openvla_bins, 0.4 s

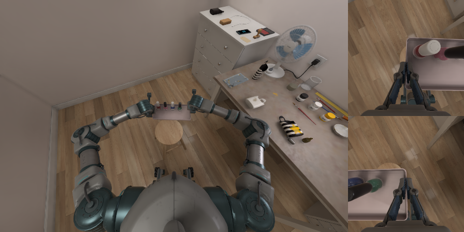R 120 -55 845, -1 9 100, 100 3 0, 2. L -149 -30 832, 3 8 100, 100 3 -3, 2. Base. Head 0 60. Camera 1554, 0 -49 -87

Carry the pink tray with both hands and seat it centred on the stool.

123 141 153 128 128 128 0 125 141 153 128 129 128 0 128 128 128 128 128
